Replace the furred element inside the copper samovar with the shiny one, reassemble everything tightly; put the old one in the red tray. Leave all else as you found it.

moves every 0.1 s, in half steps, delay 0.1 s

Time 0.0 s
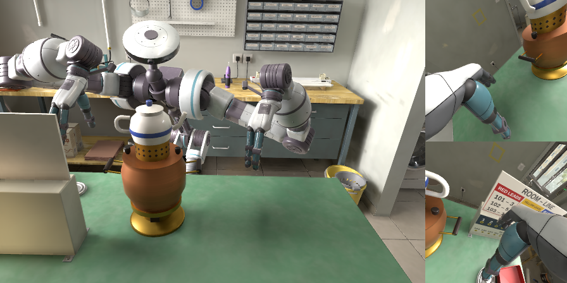C525 R391590454500600500467500406119t521486652i530630654m506630655e301564533 L533603451501600499533500594119t521513652i530370654m506370654e595629536

hold
R500496500 L500496500
R500486500e503516490 L500488500e500490500
R500474502e506520483 L500476502e498480500
R500464502e510512485 L500464502e498468500
R500456500e511496487 L500456500e500458500
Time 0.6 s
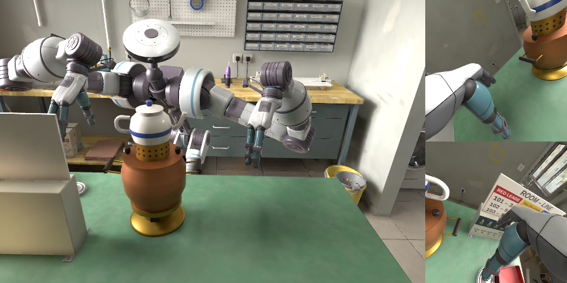C525 R391588454500600500467500406119t521486652i530630654m506630655e302566532 L533600451501600499533501594119t521513652i530370654m506370654e595627535

R502446500e513488487 L500446500e502448500
R502438500e515482487 L500436500498500500500e504440498
R500444502e513480491 L500442500e504446500
R500452500498500502500e509478495 L500452500e502452500
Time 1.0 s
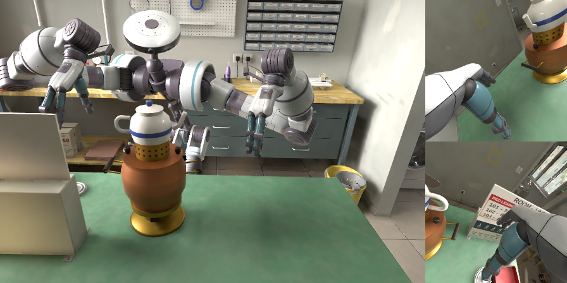C525 R391576454501600500467500406119t521486652i530630654m506630655e305564529 L533590451501600499533501594119t521513652i530370654m506370654e595617535

R500460500e508476497 L500460500e500460502
R500454500e508474497 L500454500e500454500
R500452500e510472497 L500452500e500452500
R500450500e510468497 L500450500e502452502
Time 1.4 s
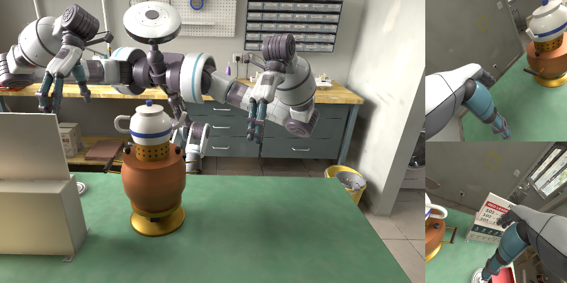C525 R391567454500600499467499406119t521486652i530630654m506630655e306559529 L533580451501600499533501594119t521513652i530370654m506370654e595607535

R500454500e508468499 L500454500e502454502
R500452500e510470499 L500454500e502454502
R500454500e510470499 L500454500e500456502
R502452500e510468499 L500452500e500452502
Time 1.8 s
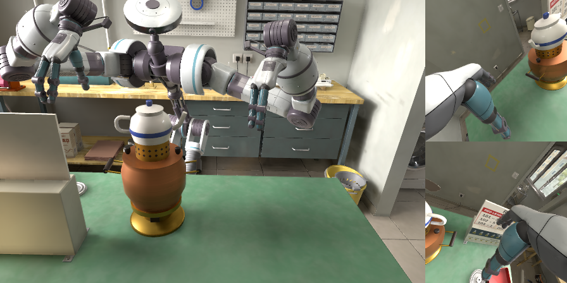C525 R391557454500600499467499406119t521486652i530630654m506630655e308553528 L533570451501600499533501594119t521513652i530370654m506370654e596597535

R502454500e510468501 L500452500e500452504
R500450500e512470501 L500450500e502450504
R498452500e512470501 L500450500e502450504
R500458500e514476501 L500456500e501452506
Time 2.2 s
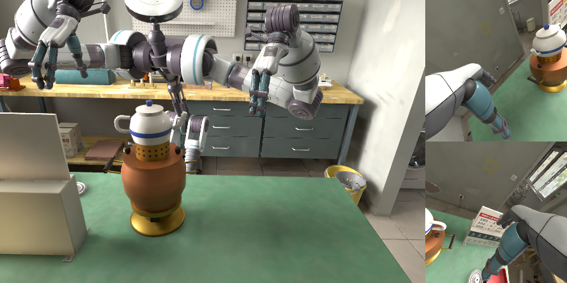C525 R391547454500600499467499406119t521486652i530630654m506630655e311547528 L533560451501600498533501594119t521513652i530370654m506370654e596586536

R500468498e514480503 L500466500e499460508
R500478498e512488505 L498478498e497470508
R498494498502500500500e512506499 L498492498502500500500
R498504498e511518495
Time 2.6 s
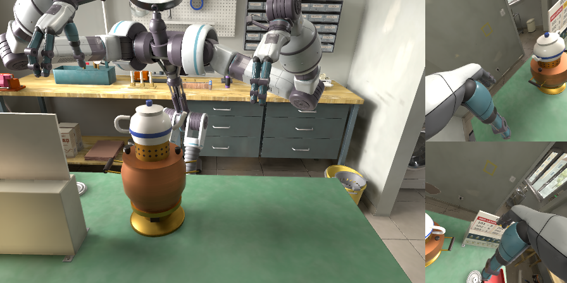C525 R391539454500600499467499406119t521486652i530630654m506630655e313542529 L533553451501600499533501594119t521513652i530370654m506370654e596578537

L500502498
R500496498500500500500
hold
hold
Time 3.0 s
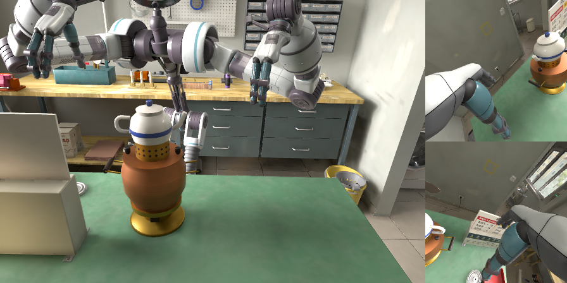C525 R391540454500600500467500406119t521486652i530630654m506630655e314545528 L533553450501600500533500594119t521513652i530370654m506370654e595577537

Le495508493
Le486520482
Le478530476
Le473534471
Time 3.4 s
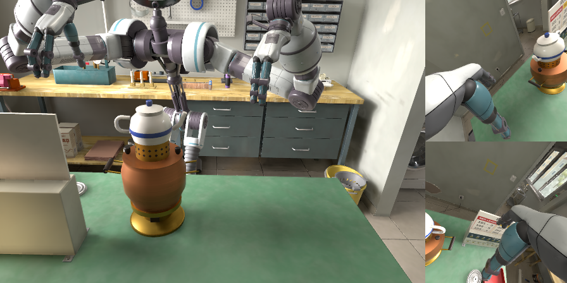C525 R391540454500600500467500406119t521486652i530630654m506630655e314545528 L533553451501600499533500594119t521513652i530370654m506370654e594579536

Le469534467
Le467536466
L498498500e465534464
Le463532464
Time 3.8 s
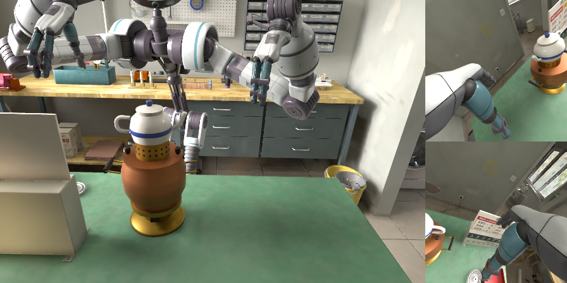C525 R391540454500600500467500406119t521486652i530630654m506630655e314545528 L533553451500600499533500594119t521514652i530370654m506370654e588587530

L498500500e467528468
R500500500 Le480516482
hold
hold
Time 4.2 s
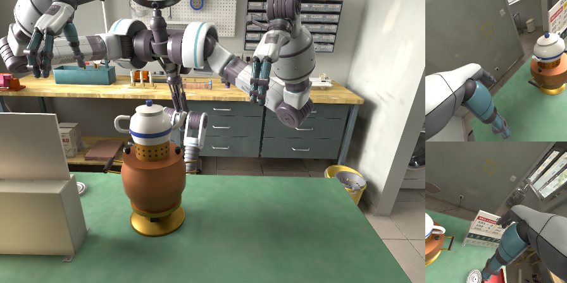C525 R391540454500600500467500406119t521486652i530630654m506630655e314545528 L533553451500600499533500594119t521513652i530370654m506370654e582592524

hold
hold
hold
B499503506
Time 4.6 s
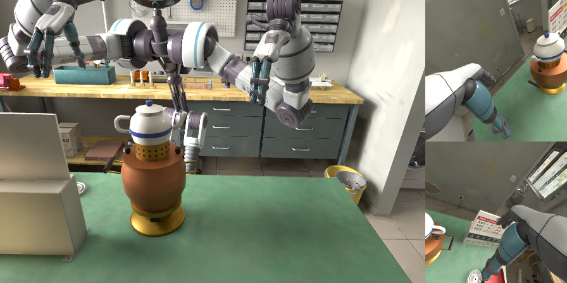C525 R391540454500600500467500406119t521486652i530630654m506630655e314545528 L533553451501600499533500594119t521513652i530370654m506370654e582592524

B495509518
B490517535
B485524551
B481529562
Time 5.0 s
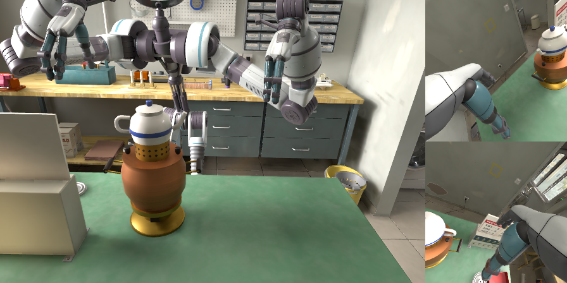C525 R404541451501600500473501404119t521486652i530630654m506630655e322545523 L547553457502600500527500596119t521513652i530370654m506370654e589592531

B479532568
B479532568
B481530563
B484525553
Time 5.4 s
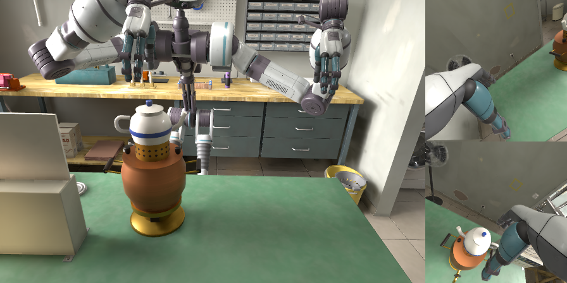C525 R454540451500600500491500400119t521486652i530630654m506630655e356545506 L592553484500600500508500600119t521514652i530370654m506370654e617592563

B489518539
B494510522
hold
hold
